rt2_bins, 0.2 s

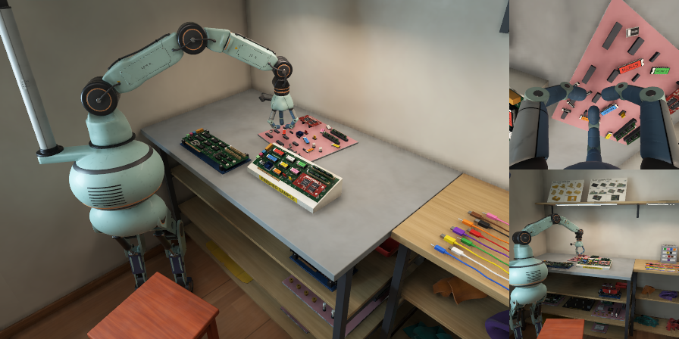R 85 -649 84, 0 0 -100, 47 -88 0, 25, tips 0 -21 133, 18 10 132, -18 10 132. Base. Camera -1295 -479 805, 83 -2 -55, -7 -100 -6

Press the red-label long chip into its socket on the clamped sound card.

0 128 128 128 128 128 128 210 128 128 128 128 128 128 128 128 128 128 128 128
